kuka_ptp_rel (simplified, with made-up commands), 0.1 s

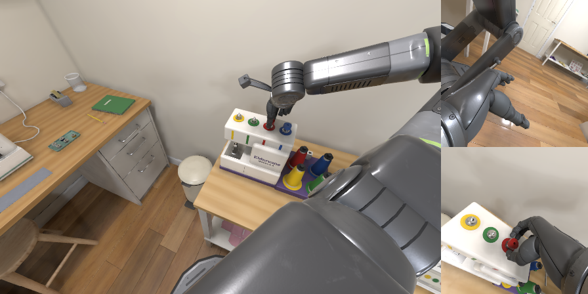R joints 10 113 -21 134 62 -74 108, 317 -464 1024, 0 0 -100, 51 -86 0, 32, tips 15 24 124, 24 70 125, 6 71 125, -10 41 62, -22 39 56. L joints -2 18 -26 31 41 -94 -107, -83 334 540, -77 44 -47, 51 86 -3, 96, tips 15 12 123, 21 -106 124, 4 -106 125, -13 -107 122, -28 -104 102. Torso joints 330. Base. Head -37 49. Camera 59 -49 1419, 51 -40 -76, -61 -80 1

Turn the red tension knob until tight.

R: PTP_REL {A1 2.92, A2 2.89, A3 -5.45, A4 -0.72, A5 0.26, A6 10.57, A7 -10.10}
R: GRIP(31.6)
L: PTP_REL {A1 -0.07, A2 0.03, A3 0.01, A4 0.17, A5 0.01, A6 -0.07, A7 0.07}
